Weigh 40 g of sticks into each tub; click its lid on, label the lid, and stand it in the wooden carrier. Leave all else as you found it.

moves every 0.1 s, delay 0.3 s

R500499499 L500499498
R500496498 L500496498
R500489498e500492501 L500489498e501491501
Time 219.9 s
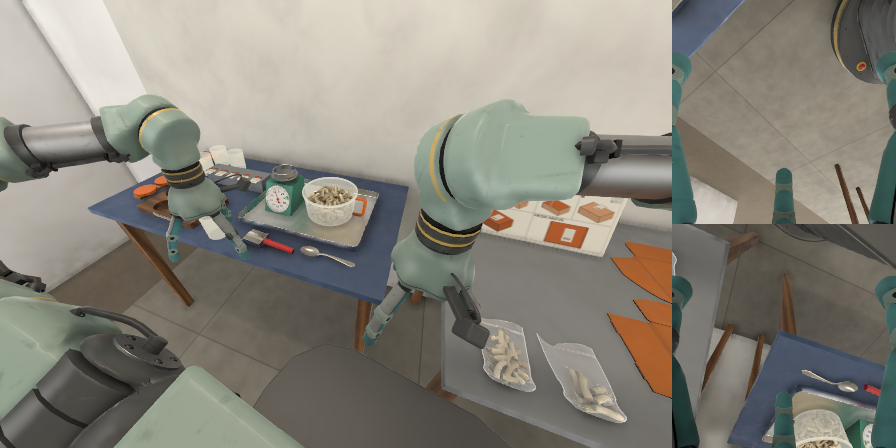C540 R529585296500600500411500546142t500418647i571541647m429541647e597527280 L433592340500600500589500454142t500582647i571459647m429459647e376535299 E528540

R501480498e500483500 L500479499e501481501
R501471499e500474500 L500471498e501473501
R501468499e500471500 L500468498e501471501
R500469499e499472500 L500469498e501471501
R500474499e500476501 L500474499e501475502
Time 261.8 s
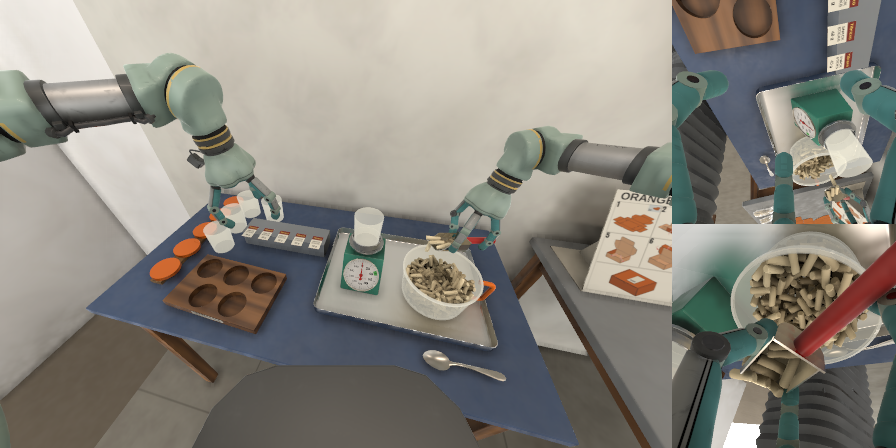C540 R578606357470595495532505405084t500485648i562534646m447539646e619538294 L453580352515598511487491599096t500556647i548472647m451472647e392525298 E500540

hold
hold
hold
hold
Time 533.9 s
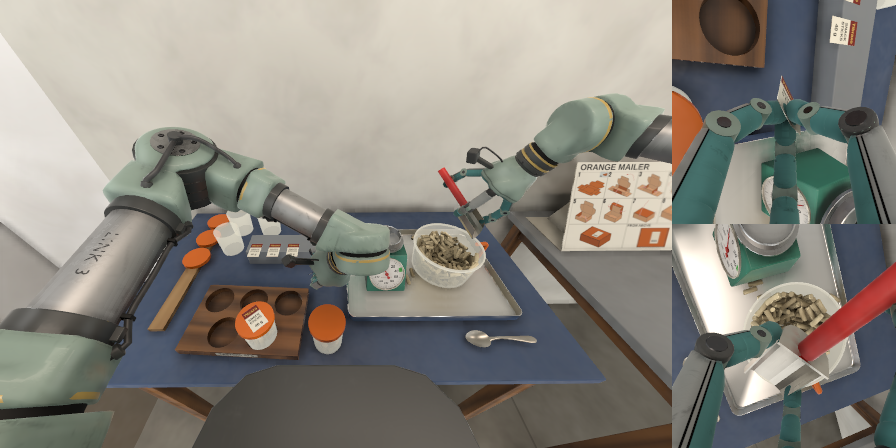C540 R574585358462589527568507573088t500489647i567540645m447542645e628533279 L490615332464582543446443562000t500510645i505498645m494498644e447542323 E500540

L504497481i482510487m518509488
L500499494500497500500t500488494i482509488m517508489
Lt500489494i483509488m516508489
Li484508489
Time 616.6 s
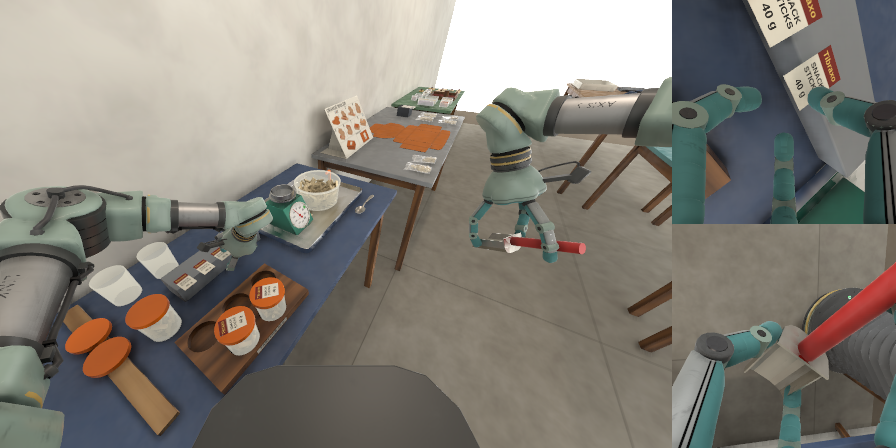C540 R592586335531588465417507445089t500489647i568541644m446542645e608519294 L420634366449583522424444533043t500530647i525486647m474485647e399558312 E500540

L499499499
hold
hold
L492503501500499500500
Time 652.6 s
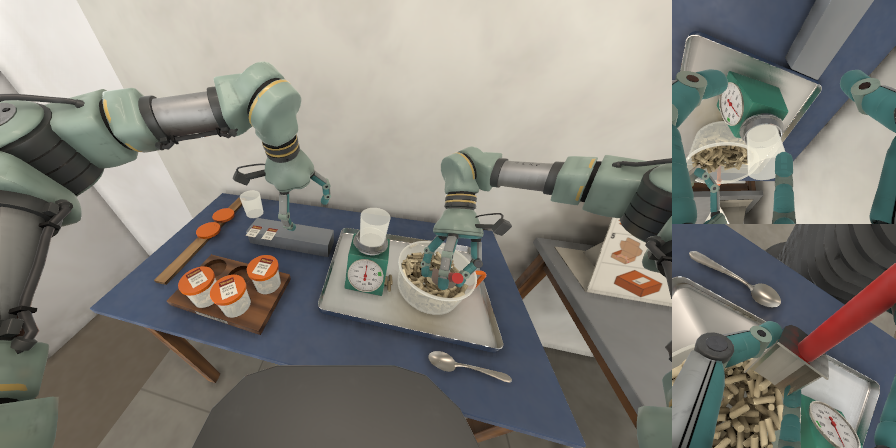C540 R561607324489574434402502519089t500489647i568541644m446542645e607546306 L475581356506596526429486568097t500556647i549472647m451472647e407532311 E500540

R507528518
R505525513500500501500
R503524509505500498500 L500499499
R504521509507500497500
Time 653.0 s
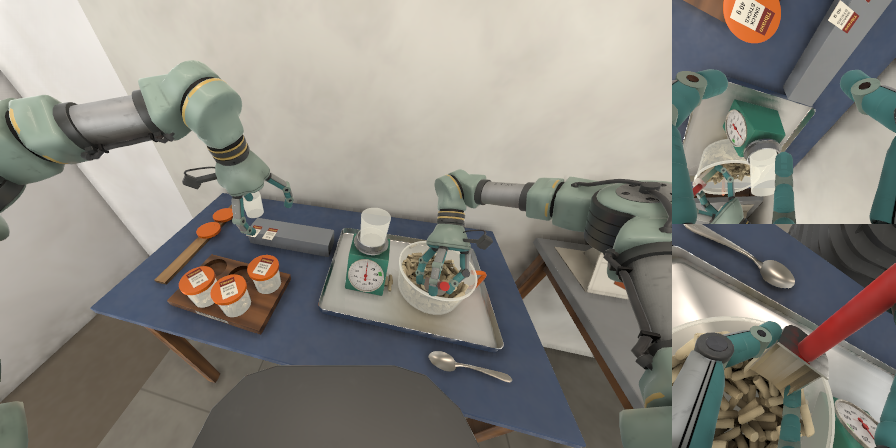C540 R564622330487572432402501520089t500489647i568541644m446542645e603555311 L457581352506596526429486568097t500556647i549472647m451472647e393533303 E500540

R505516512505500497500
R507509518504500498500
R509504520505500498500
R509502521507500497500
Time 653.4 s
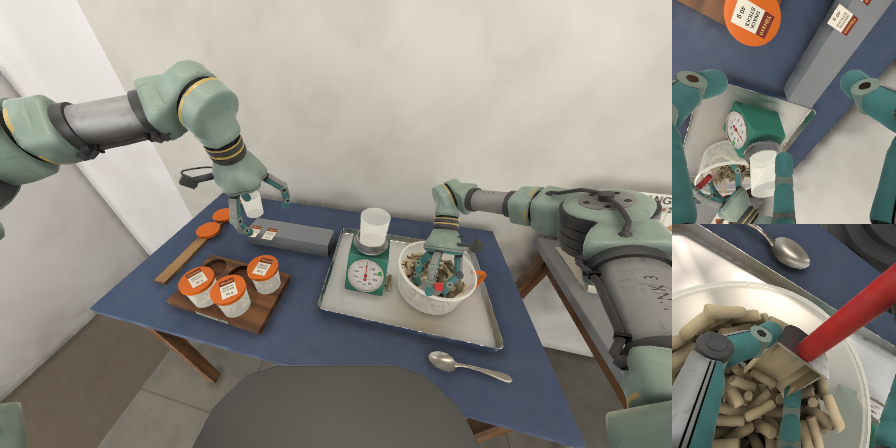C540 R565630334487573433402501520089t500489647i568541644m446541645e598560313 L457580352506596526429486569097t500556647i549472647m451472647e392533302 E500540

R509502519509500496500
R509501518511500495500
R509500517512500494500
R509499517512500494500
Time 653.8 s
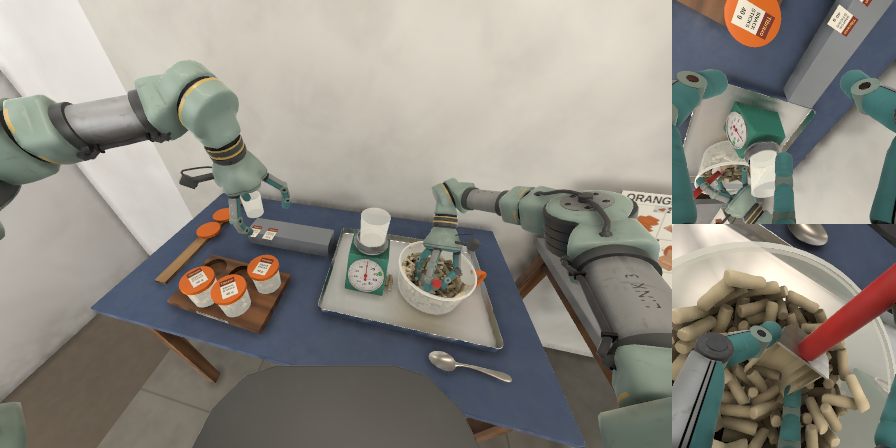C540 R568633341488576437402502520089t500489647i568541644m447542645e595561315 L457581352506596526429486569097t500556647i549472647m451472647e392533302 E500540

R508495516511500495500
R507491514510500496500
R505486511510500496500
R504484507511500495500
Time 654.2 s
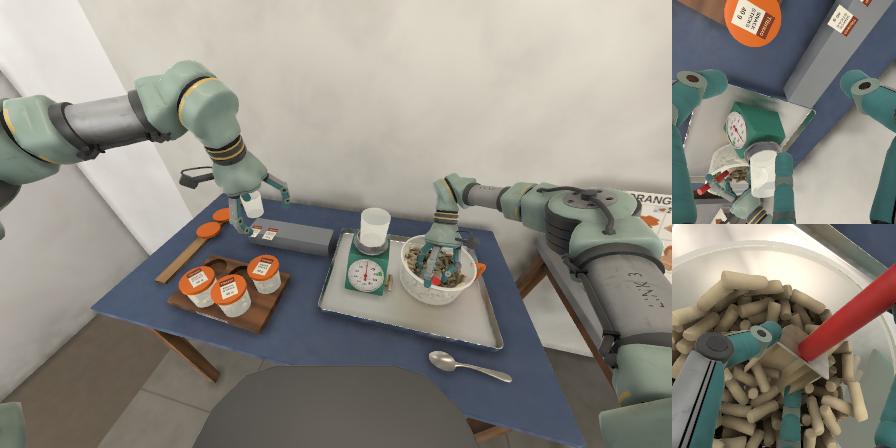C540 R571634347493584446402505520089t500489647i568541644m447542645e595560315 L457580352506596526429486569097t500556647i549472647m451472647e392533302 E500540

R502483503512500494500
R500482499513500494500
R498482496515500494500
R497481494516500493500
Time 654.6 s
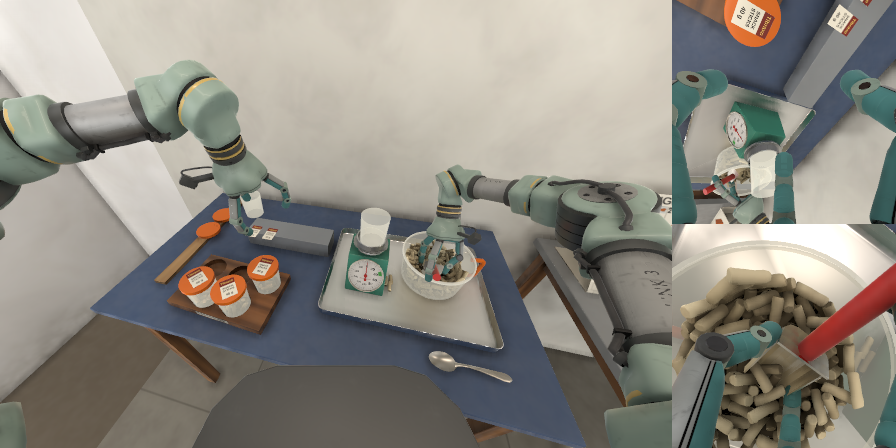C540 R573631352498590456403508521089t500489647i568541644m446541645e597556314 L457580352506596526429486569097t500556647i549472647m451472647e392533302 E500540

R496480490518500492500
R494480487521500491500
R492480482524500489500
R490481477526500488500
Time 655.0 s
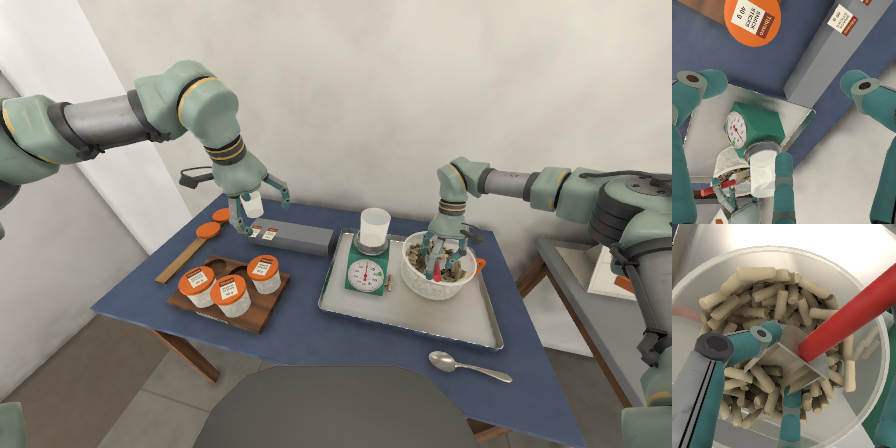C540 R573626352505596472403511523089t500489647i568541644m446542645e604550309 L457580352506596526429486569097t500556647i549472647m451472647e392533302 E500540

R494480479525493491500
R502480488520479496500
R511480497515465499500
R517481503512457499500
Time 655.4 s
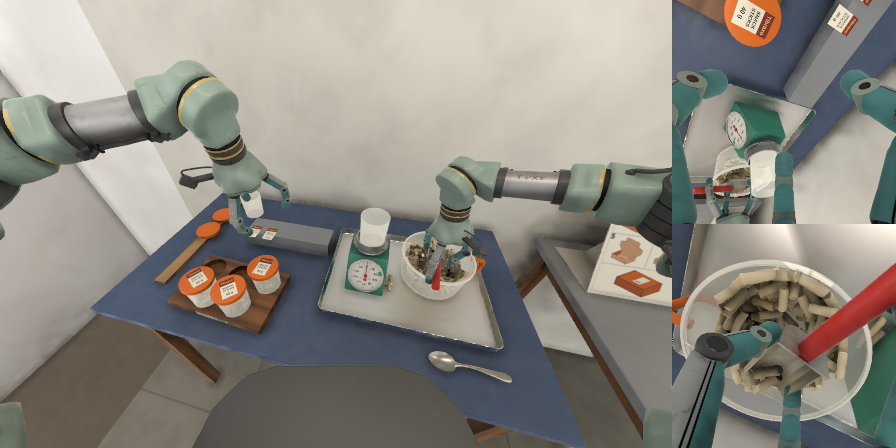C540 R571619348517599498405517526089t500489647i568541644m446542645e612545302 L456580352506596526429486569097t500556647i549472647m451472647e392533302 E500540

R518483504511455499500e532500462
R516484506510455500500e530504462
R513486508508455501500e526506465
R511489510505455501500
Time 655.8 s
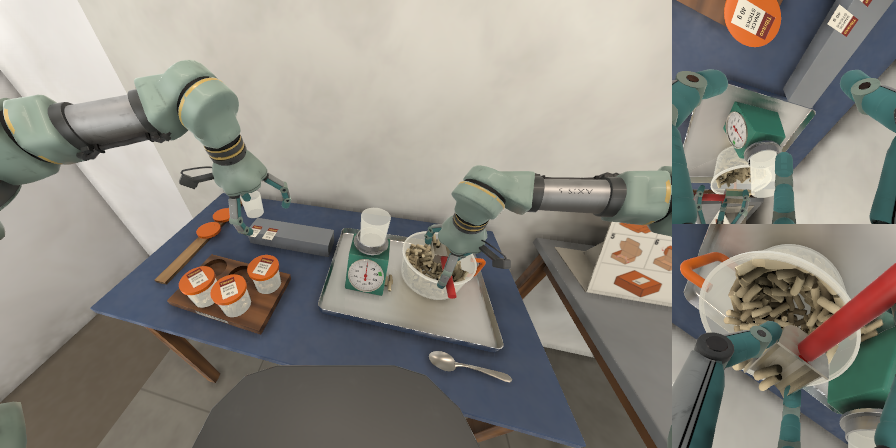C540 R573613346516595525401517498089t500489647i568541644m446542645e621542293 L457580352506596526429486569097t500556647i549472647m451472647e392533302 E500540

R510492513502454500500
R508494515501454500500
R506496516501454500500
R504496516501454501500
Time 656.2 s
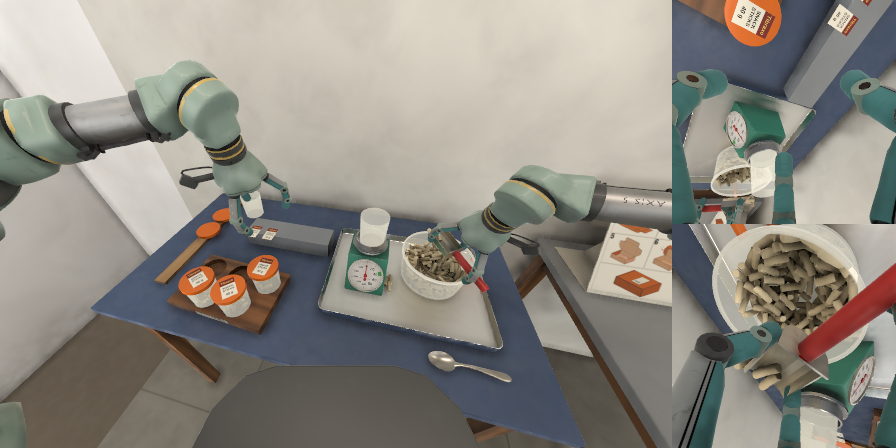C540 R577609350498592539415519450089t500489647i568541644m446542645e630543280 L456581352506596526429486569097t500556647i549472647m451472647e392533303 E500540

R502495516501453502500
R500495516501453503500
R499496516501453503500
R497496516502453503500
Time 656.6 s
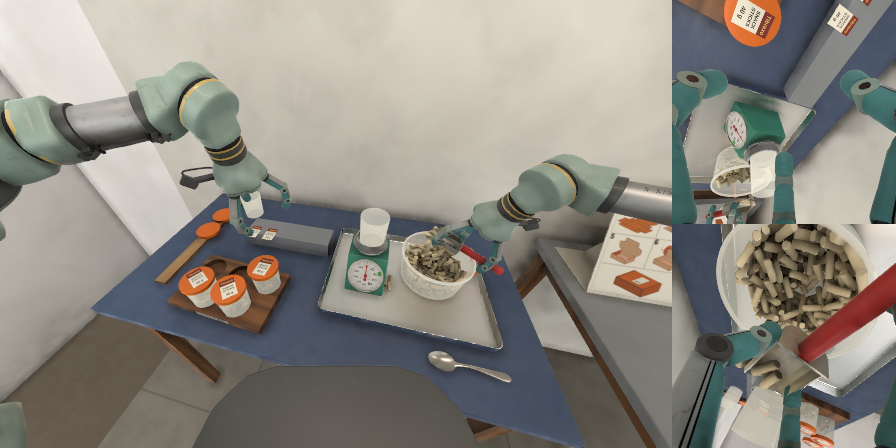C540 R579608355478592533453519414089t500489647i568541644m446542645e632546278 L456581352506596526429486569097t500556647i549472647m451472647e392533303 E500540

R497496513502461503500
R497497507501476502500
hold
R499498499
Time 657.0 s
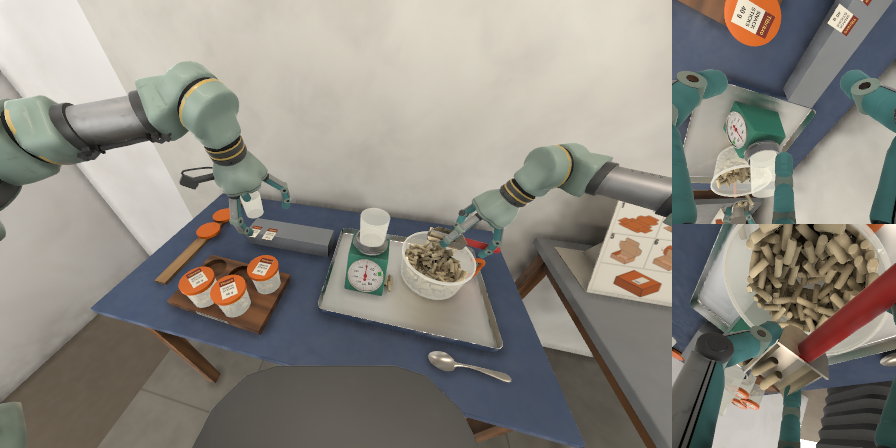C540 R579607361461591516504519402089t500489647i568541644m446542645e628547285 L456581352506596526429486569097t500556647i549472647m451472647e392533302 E500540

hold
hold
hold
hold
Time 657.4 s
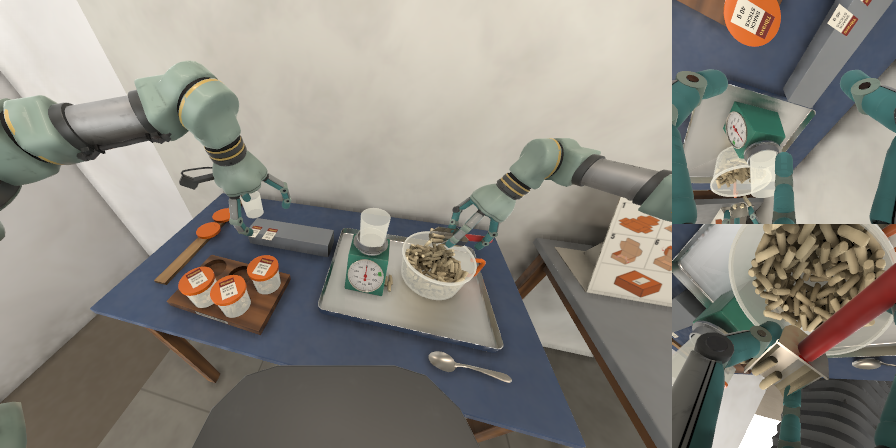C540 R579606362456590508524520405089t500489647i568541644m446542645e625547289 L457581352506596526429486569097t500556647i549472647m451472647e392533302 E500540

hold
R499498498500499500500
hold
hold
